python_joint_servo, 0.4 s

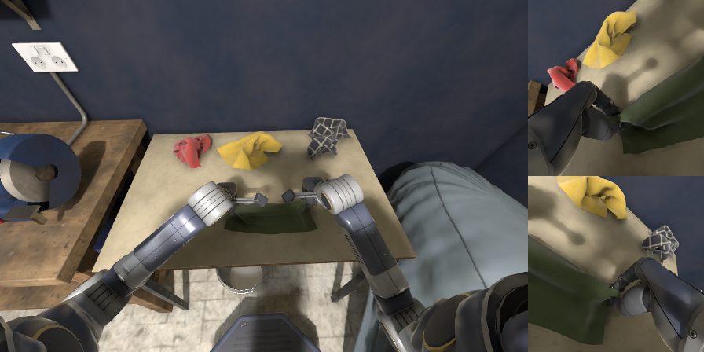R joints 51 21 -68 113 6 -86 23, 465 -161 835, -1 0 -100, 100 0 -1, 1, tips 14 35 125, 22 49 125, 8 52 127, -12 47 122, -28 49 109. L joints 36 35 -79 110 7 -90 52, 456 74 837, 0 0 -100, -100 0 0, 2, tips 13 -35 125, 21 -51 126, 5 -53 126, -13 -47 122, -28 -49 109. Torso joints 545. Base. Head -3 50. Camera 110 -4 1402, 64 -3 -77, -5 -100 0
right.servo_j([0.884, 0.360, -1.188, 1.971, 0.108, -1.493, 0.408])
right.gripper.move(0.001)
right.move_thumb(0.014, 0.035, 0.125)
right.move_index(0.022, 0.049, 0.125)
right.move_middle(0.008, 0.052, 0.127)
right.move_ring(-0.012, 0.047, 0.122)
right.move_little(-0.028, 0.049, 0.109)
left.servo_j([0.628, 0.610, -1.387, 1.921, 0.125, -1.574, 0.899])
left.gripper.move(0.002)
left.move_thumb(0.013, -0.035, 0.125)
left.move_index(0.021, -0.051, 0.126)
left.move_middle(0.005, -0.053, 0.126)
left.move_ring(-0.013, -0.047, 0.122)
left.move_little(-0.028, -0.049, 0.109)
torso.move(0.545)
base.move(0.000, 0.000, 0.000)
head.move(-0.054, 0.872)

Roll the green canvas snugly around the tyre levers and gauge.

right.servo_j([0.875, 0.370, -1.181, 1.977, 0.114, -1.505, 0.413])
right.gripper.move(0.000)
right.move_thumb(0.019, 0.073, 0.106)
right.move_index(0.018, 0.030, 0.116)
right.move_middle(0.005, 0.040, 0.121)
right.move_ring(-0.012, 0.048, 0.122)
left.servo_j([0.622, 0.615, -1.380, 1.925, 0.130, -1.580, 0.899])
left.gripper.move(0.000)
left.move_thumb(0.019, -0.072, 0.108)
left.move_index(0.019, -0.030, 0.116)
left.move_middle(0.005, -0.040, 0.120)
left.move_ring(-0.012, -0.048, 0.122)
left.move_little(-0.027, -0.049, 0.109)
